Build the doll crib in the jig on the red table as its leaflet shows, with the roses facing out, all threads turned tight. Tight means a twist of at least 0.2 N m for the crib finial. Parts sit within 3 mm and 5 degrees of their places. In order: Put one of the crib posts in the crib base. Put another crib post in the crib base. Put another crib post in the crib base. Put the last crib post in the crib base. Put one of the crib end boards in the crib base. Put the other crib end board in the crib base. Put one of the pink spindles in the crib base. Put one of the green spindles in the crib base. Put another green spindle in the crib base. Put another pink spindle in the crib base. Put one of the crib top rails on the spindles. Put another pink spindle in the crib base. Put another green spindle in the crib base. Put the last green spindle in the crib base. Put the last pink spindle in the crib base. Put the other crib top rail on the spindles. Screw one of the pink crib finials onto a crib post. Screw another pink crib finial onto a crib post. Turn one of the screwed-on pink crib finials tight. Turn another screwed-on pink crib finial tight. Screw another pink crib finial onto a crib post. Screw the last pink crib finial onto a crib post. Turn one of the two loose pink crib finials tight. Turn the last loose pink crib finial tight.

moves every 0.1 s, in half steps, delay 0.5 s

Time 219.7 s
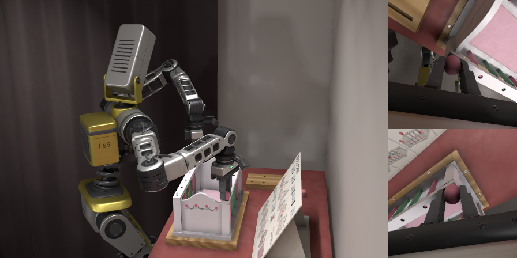C519 R518695629500600500430500428026e462653585 L493695719500600500491500400026e468619784

R500500500500614500500 L500500500502614499500e505518503
R500500500500614500500e500500500 L500500500502614499500
R500500500500612500500 L500500500502614499500
R500500500500612500500 L500500500502612499500
R500500500501614502500e503500500 L500500500502612499500e504514502
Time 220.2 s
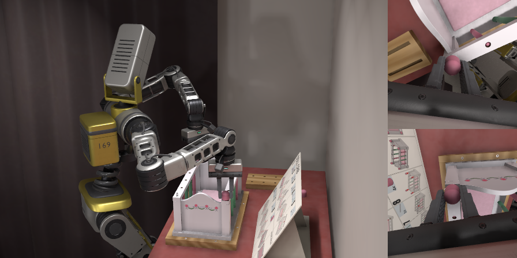C519 R518695629500600500403500524026e462653585 L493695719500600499409500458026e470627786

R500500500501614502500 L500500500502614499500
R500500500500614500500 L500500500502614499500
R500500500500614500500e500502500 L500500500500614500500e503516500
R500500500500614500500 L500500500500614500500
R500500500500612500500 L500500500500612500500
